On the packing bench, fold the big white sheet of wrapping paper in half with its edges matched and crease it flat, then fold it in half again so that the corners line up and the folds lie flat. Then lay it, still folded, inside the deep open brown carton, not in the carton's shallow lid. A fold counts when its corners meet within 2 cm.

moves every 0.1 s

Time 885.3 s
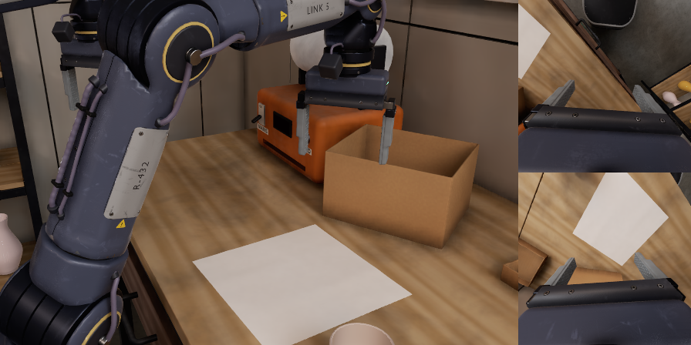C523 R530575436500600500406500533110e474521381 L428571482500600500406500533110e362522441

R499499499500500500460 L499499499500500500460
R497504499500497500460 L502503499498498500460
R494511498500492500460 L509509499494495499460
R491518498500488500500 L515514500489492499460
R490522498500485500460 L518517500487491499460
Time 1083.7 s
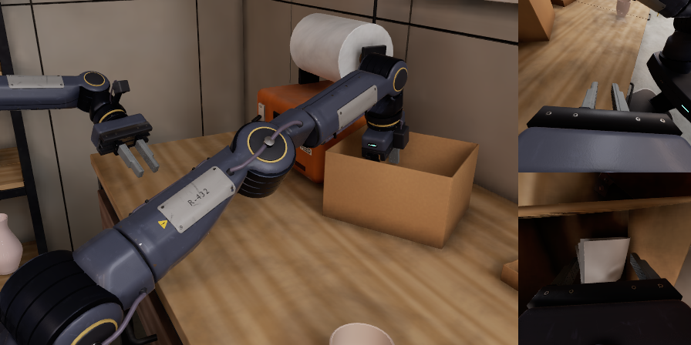C523 R563611499516596524552471580095e498574433 L444604491559553439428500431025e344563485

R498500499
Re499500502
hold
hold
hold
hold
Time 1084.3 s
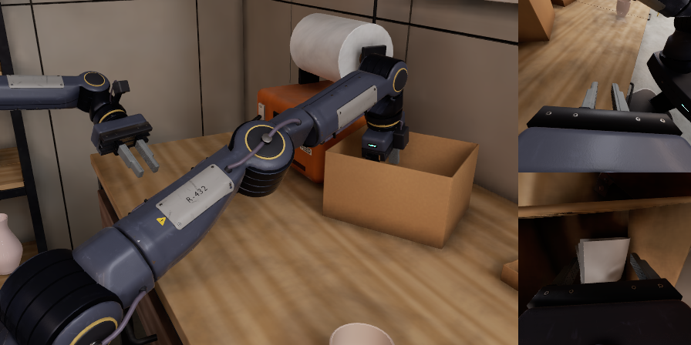C523 R563611499516596524552471580095e498574433 L444604491559553439428500431025e344562485

R497493497e493494503
R496487495501500499500e486484508
R495483494
R494484494501500499500
R495482493502500498500
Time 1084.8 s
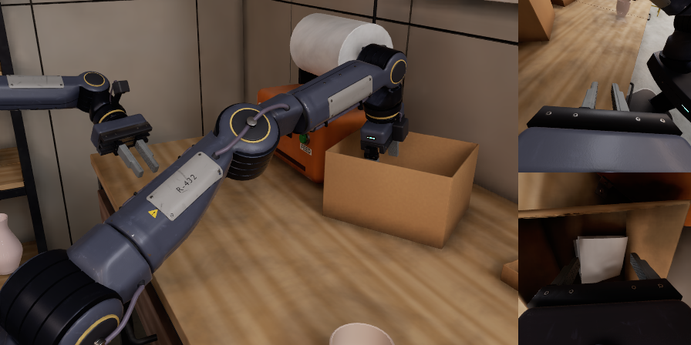C523 R562607497516595525552470580095e492567435 L444604491559553439428500431025e344562485

R494481492504500498500
R493481492504500498500
R494483492503500497500
R496488494502500498500
R498495497
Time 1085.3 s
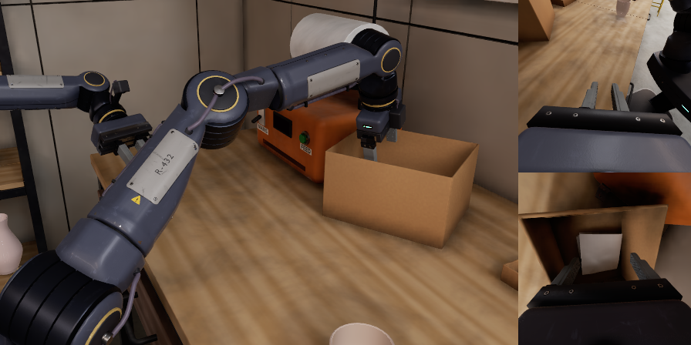C523 R560598494520593531551463578095e481556436 L444604491559553439428500431025e344562485

hold
hold
hold
R498486498502500499500
R497472497503500498500
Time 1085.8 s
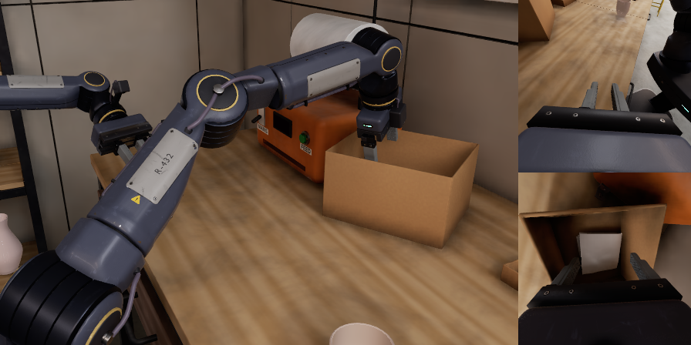C523 R560596494520593532551462578095e481555436 L444604491559553439428500431025e344562485

R496461496505500496500
R494459495506500496500
R487458493509500494500
R480460491511500493500
R474465490513500491500
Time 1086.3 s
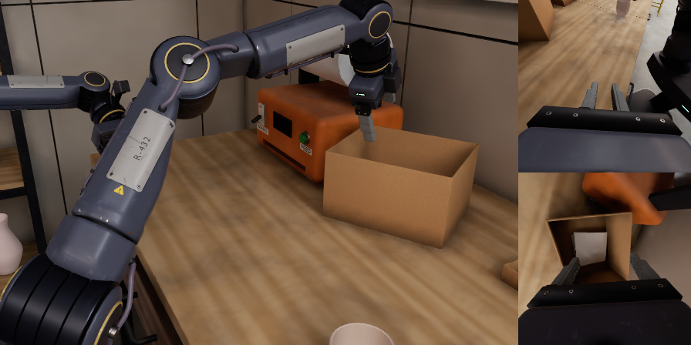C523 R555576491528585544546448572095e470541431 L444604491559553439428500431025e344562485

R474472489512500492500
R479481491509500494500
R487488494506501496500
R494495497
R497498499501500499500
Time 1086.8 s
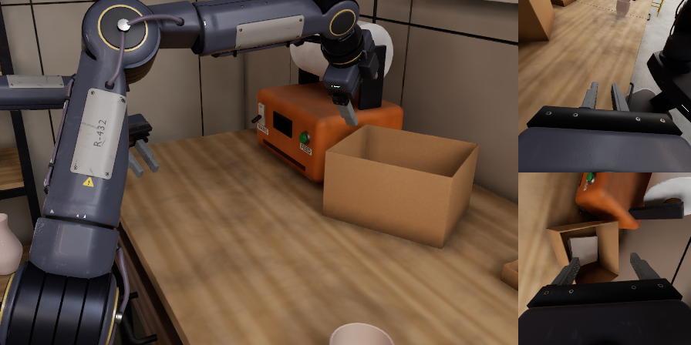C523 R546567488536575556541433562095e454529423 L444604491559553439428500431025e344562486

R499499499
hold
hold
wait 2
R500499500
hold
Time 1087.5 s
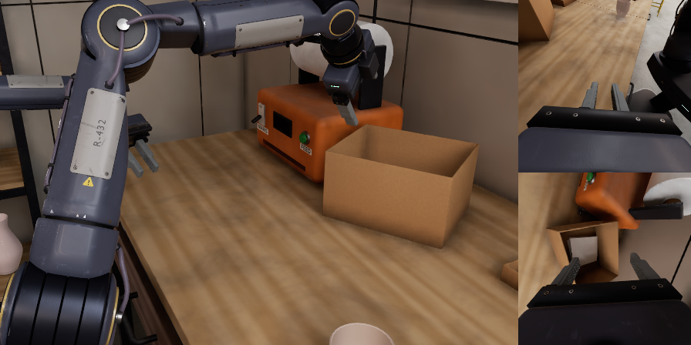C523 R547567488537574556540433563095e454529422 L444604491559553439428500431025e344562485

hold
hold
hold
hold
hold
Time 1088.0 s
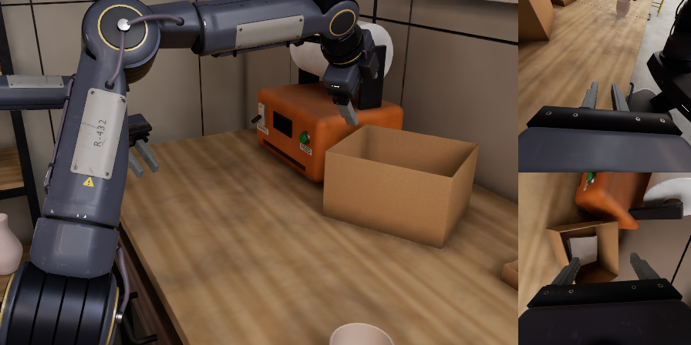C523 R547567488536575556541433563095e454529423 L444604491559553439428500431025e344562485

hold
hold
hold
hold
hold
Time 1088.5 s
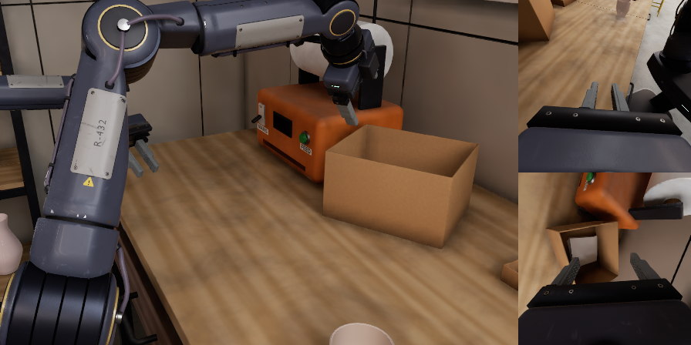C523 R547567488536575556541433563095e454529423 L444604491559553439428500431025e344562485

done
